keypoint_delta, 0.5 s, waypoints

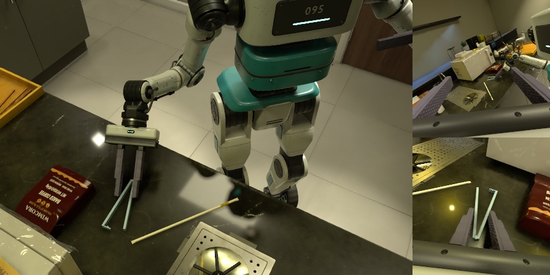R -195 821 527, -9 57 -82, -99 0 11, 32. L 417 492 655, -96 7 -26, -24 24 94, 128. Camera 839, 1 76 65, 100 -1 0

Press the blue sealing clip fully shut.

R501500501496500501505499499 L500500500500499499500499499
